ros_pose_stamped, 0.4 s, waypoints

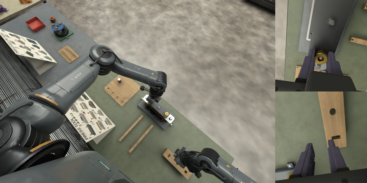R 250 -250 131, 0 0 -100, -99 17 0, 29. L 459 73 158, 0 0 -100, -99 12 0, 26. Base. Camera 206 31 939, 30 20 -93, 56 -83 0
right_pose: {position: {x: 0.2502, y: -0.2498, z: 0.1314}, orientation: {x: 0.644, y: -0.765, z: 0.002, w: 0.000}}
right_gripper: {position: 0.0293}
left_pose: {position: {x: 0.4585, y: 0.0727, z: 0.1579}, orientation: {x: 0.664, y: -0.747, z: -0.001, w: 0.001}}
left_gripper: {position: 0.0259}
base: {forward: 0.0000, left: 0.0000, turn_left: 0.000}

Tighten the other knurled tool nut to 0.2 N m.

right_pose: {position: {x: 0.2506, y: -0.2500, z: 0.1315}, orientation: {x: 0.644, y: -0.765, z: 0.007, w: 0.002}}
left_pose: {position: {x: 0.4584, y: 0.0732, z: 0.1587}, orientation: {x: 0.280, y: -0.960, z: -0.001, w: 0.001}}
left_gripper: {position: 0.0000}
base: {forward: 0.0002, left: -0.0003, turn_left: 0.000}
